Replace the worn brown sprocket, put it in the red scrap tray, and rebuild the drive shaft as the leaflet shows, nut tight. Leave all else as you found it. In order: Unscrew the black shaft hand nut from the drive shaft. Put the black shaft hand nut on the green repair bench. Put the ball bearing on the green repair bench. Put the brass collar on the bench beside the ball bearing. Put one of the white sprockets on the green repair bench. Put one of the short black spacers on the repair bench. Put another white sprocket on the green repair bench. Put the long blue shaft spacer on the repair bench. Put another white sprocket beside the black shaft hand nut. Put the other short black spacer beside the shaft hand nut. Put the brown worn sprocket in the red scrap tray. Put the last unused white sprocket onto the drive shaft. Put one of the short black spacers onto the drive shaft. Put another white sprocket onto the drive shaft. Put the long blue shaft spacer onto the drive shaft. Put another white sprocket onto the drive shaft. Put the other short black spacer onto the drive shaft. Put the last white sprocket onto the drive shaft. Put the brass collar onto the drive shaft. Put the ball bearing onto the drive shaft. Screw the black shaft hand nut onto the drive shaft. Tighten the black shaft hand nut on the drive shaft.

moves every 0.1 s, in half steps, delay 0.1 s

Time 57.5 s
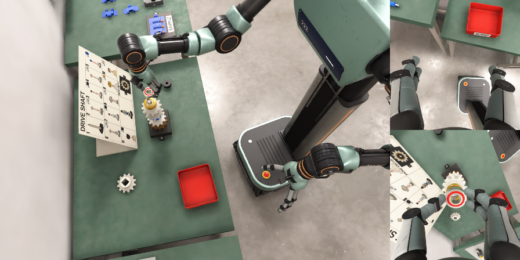C567 R442716387499600500592500460034t500474645i512525647m488526647e514679415 L552737296453587483466500594126t500575645i512426647m488426647e659688312

R545556566502502499500
R543576563
R542588561500502500500
R539590560500504500500
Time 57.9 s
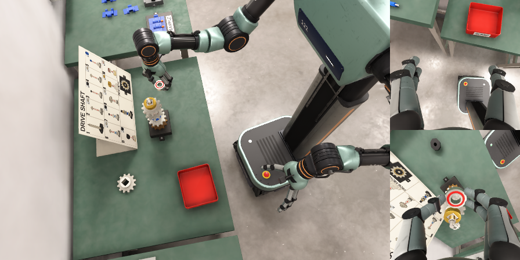C567 R450727400500600501592500460034t500474645i512525647m488526646e523690425 L552737297453587483466500594126t500575645i512426647m488426647e659688312

R539590560
R540590562
R540588562500502500500
R542590561
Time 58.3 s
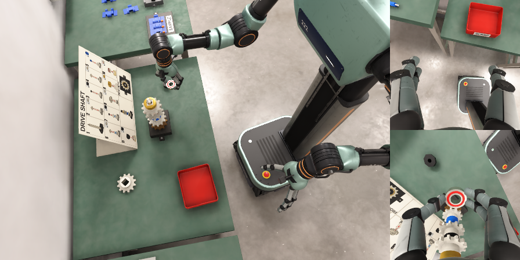C567 R458746412500600501591500458034t500474645i512525647m488526646e533698437 L552737296453587483466500594126t500575645i512426647m488426647e659688312

R540592558500502500500
R538592554500502500500
R527590542
R519584526
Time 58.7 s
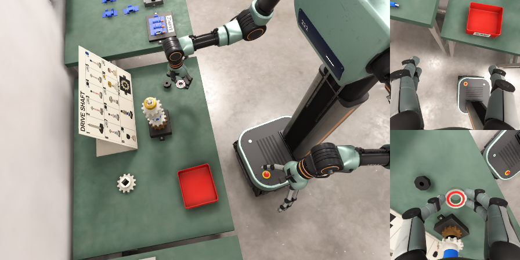C567 R466766425500600501590500457034t500474645i512525647m488526646e542702447 L552737297453587483466500594126t500575645i512426647m488426647e659688312

R510568512
R505550504
R500530500
R503518501
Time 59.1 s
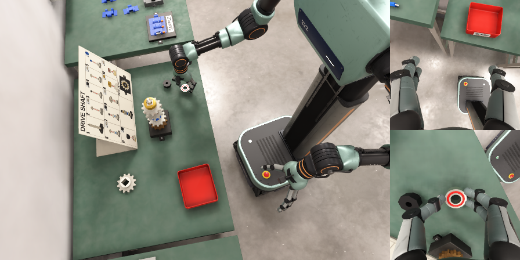C567 R468781428501600501590500457034t500474645i512525647m488526646e542702448 L552737296453587483466500594126t500575645i512426647m488426647e659688312

hold
hold
hold
R500498500
